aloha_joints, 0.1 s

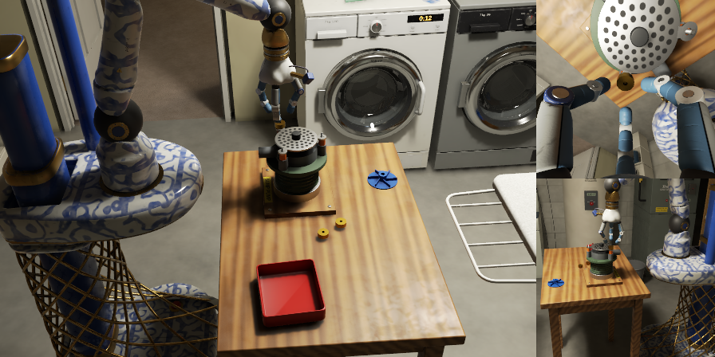R joints -9 8 3 110 -1 61 172, 438 80 1021, 0 0 -100, -93 -36 0, 44, tips 0 -30 147, 26 15 147, -26 15 147. Torso joints 508. Base. Camera 410 -1196 1784, -1 80 -61, 100 -3 -4
[-0.163, 0.144, 0.053, 1.927, -0.014, 1.069, 2.995, 0.31, 0.000, -0.030, 0.147, 0.026, 0.015, 0.147, -0.026, 0.015, 0.147, 0.508, 0.000, 0.000, 0.000]

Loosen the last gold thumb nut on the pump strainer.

[-0.161, 0.151, 0.052, 1.934, -0.014, 1.054, 2.991, 0.27, 0.000, -0.025, 0.147, 0.022, 0.013, 0.147, -0.021, 0.012, 0.147, 0.508, 0.000, 0.000, 0.000]
